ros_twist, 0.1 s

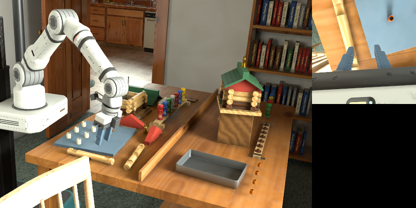R 549 -286 71, -23 5 -97, 25 97 -1, 43. Base. Camera 1019 -1492 654, -21 93 -32, 97 24 6

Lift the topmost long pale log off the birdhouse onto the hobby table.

twist: {linear: {x: -0.015, y: 0.219, z: 0.043}, angular: {x: 0.02, y: -0.05, z: -0.64}}
gripper: {position: 0.043}
cmd_vel: {linear: {x: 0.000, y: 0.000}, angular: {z: 0.00}}
